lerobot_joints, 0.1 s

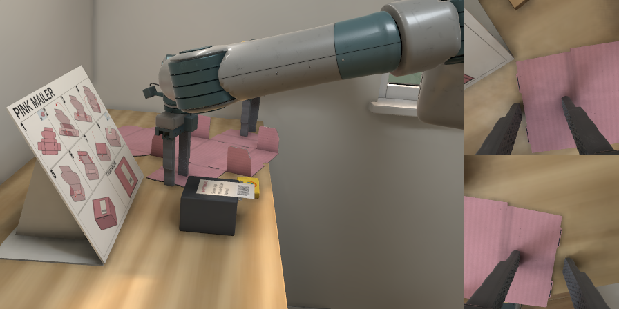R joints 64 44 -70 83 -107 86 -148, 667 -335 14, 0 5 -100, 5 -100 -5, 65. L joints 72 32 -86 90 76 -82 61, 641 160 14, 0 -4 -100, 5 -100 4, 60. Torso joints 799. Base. Camera 37 1199 475, 38 -87 -31, -90 -43 8
{"right_j1.pos": 63.6, "right_j2.pos": 44.1, "right_j3.pos": -70.4, "right_j4.pos": 82.5, "right_j5.pos": -106.6, "right_j6.pos": 86.3, "right_j7.pos": -147.6, "right_grip.pos": 50, "left_j1.pos": 72.1, "left_j2.pos": 32.0, "left_j3.pos": -86.5, "left_j4.pos": 89.6, "left_j5.pos": 76.1, "left_j6.pos": -81.8, "left_j7.pos": 60.7, "left_grip.pos": 47, "t1.pos": 798.9, "forward.pos": 0.0, "left.pos": 0.0, "turn_left.pos": 0.0}

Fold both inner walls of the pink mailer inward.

{"right_j1.pos": 63.5, "right_j2.pos": 43.3, "right_j3.pos": -70.6, "right_j4.pos": 82.4, "right_j5.pos": -106.9, "right_j6.pos": 86.4, "right_j7.pos": -146.9, "right_grip.pos": 50, "left_j1.pos": 72.5, "left_j2.pos": 31.1, "left_j3.pos": -87.4, "left_j4.pos": 88.9, "left_j5.pos": 76.3, "left_j6.pos": -80.9, "left_j7.pos": 61.2, "left_grip.pos": 51, "t1.pos": 799.0, "forward.pos": 0.2, "left.pos": 0.0, "turn_left.pos": 0.0}
